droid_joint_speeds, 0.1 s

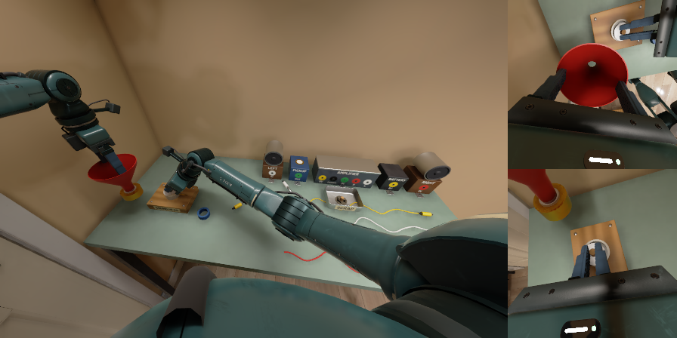R joints 49 -8 -43 59 -133 59 -28, 584 151 78, 31 65 -69, 91 -42 0, 11. L joints 107 34 -112 64 109 -86 157, 582 263 215, -1 -2 -100, -77 -64 2, 90. Torso joints 417. Base. Head -16 42. Camera 110 -23 532, 71 -21 -67, -28 -96 0

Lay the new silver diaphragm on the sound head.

[-0.01, -0.03, -0.01, -0.10, 0.01, -0.08, -0.06, 0.93, -0.01, 0.00, 0.00, -0.01, 0.00, 0.00, -0.01, 0.14, 0.001, 0.000, 0.000, 0.00, 0.00, 0.00]
